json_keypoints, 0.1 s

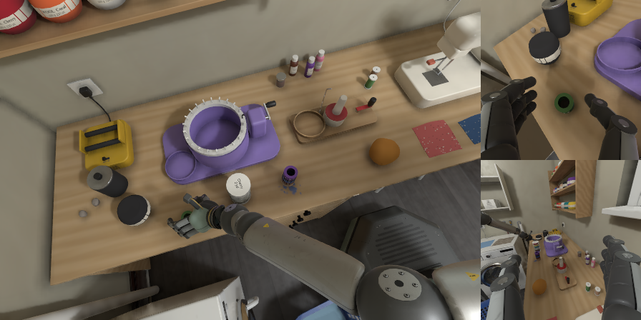R 517 -96 463, 30 95 -7, 95 -30 -1, 126, tips 0 -75 145, 23 74 147, 0 74 147, -23 74 147. L 398 912 94, 39 66 -64, 69 -67 -27, 77, tips 0 48 145, 23 -47 147, 0 -47 147, -23 -49 147. Camera 207 730 834, 39 -4 -92, -27 -96 -7
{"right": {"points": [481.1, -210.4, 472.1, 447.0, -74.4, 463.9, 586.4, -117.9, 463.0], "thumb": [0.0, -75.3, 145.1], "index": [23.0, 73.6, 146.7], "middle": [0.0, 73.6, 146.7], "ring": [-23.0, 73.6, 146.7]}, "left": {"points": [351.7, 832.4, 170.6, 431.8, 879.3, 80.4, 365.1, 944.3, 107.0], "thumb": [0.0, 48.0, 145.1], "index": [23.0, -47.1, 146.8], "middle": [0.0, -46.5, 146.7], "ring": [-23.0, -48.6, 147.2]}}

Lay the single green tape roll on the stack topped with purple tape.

{"right": {"points": [481.4, -210.1, 471.9, 447.2, -74.0, 463.8, 586.7, -117.5, 463.0]}, "left": {"points": [354.3, 841.3, 134.5, 431.0, 891.8, 45.8, 371.0, 950.1, 69.7], "thumb": [0.0, 42.6, 145.1], "index": [23.0, -42.1, 146.9], "middle": [0.0, -41.5, 146.7], "ring": [-23.0, -39.6, 147.2]}}
